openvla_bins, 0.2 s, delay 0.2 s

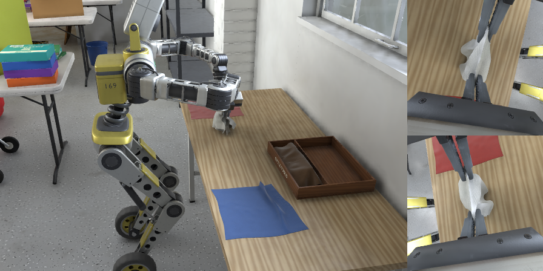R 102 -99 1814, -7 59 81, 99 -8 14, 4. L 87 -144 1896, 6 99 14, -99 8 -14, 5. Base. Camera 866, 0 -89 -47

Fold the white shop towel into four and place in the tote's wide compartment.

129 112 118 128 128 128 0 129 111 119 128 128 128 16 128 128 128
